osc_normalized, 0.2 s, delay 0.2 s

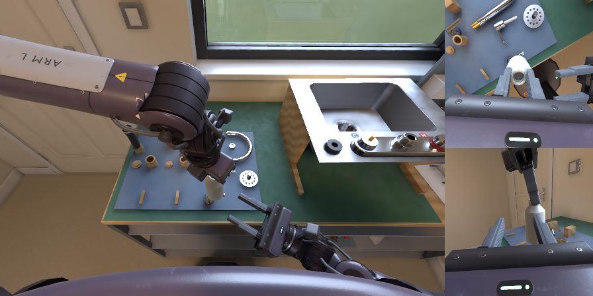R 291 -36 184, 46 87 19, 88 -47 0, 50. L 368 23 216, 17 -12 -98, -60 -80 0, 25. Base. Head 0 53. Camera 129 3 647, 60 0 -80, 0 -100 0

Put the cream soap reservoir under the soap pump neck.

[-0.001, -0.008, 0.000, 0.000, 0.000, 0.000, 0.09, -0.001, -0.008, 0.001, 0.000, 0.000, 0.000, 1.00, -0.030, -0.209, 0.003, 0.000, 0.000]
